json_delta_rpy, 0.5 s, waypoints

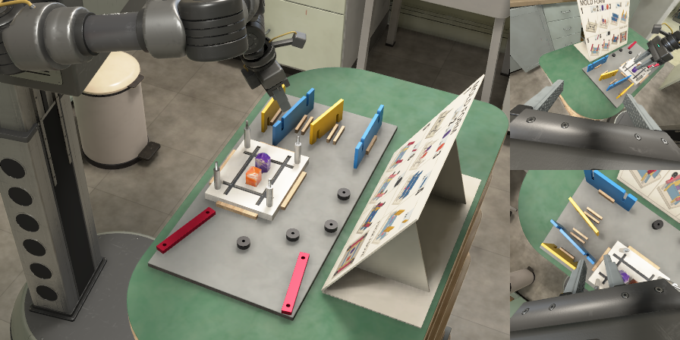R 479 27 147, 28 23 -93, 63 -77 0, 33. L 510 370 295, 43 -68 -59, -85 -53 0, 110. Base. Camera 821 -1314 1246, -21 70 -68, 96 28 -1

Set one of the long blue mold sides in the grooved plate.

{"right": {"position": {"x": 10.1, "y": 80.2, "z": -54.7}, "rotation": {"roll": 0.9, "pitch": -0.4, "yaw": 32.6}}, "left": {"position": {"x": 0.0, "y": 0.0, "z": -0.1}}, "base": {"forward": 0.1, "left": 0.0, "turn_left": 0.0}}
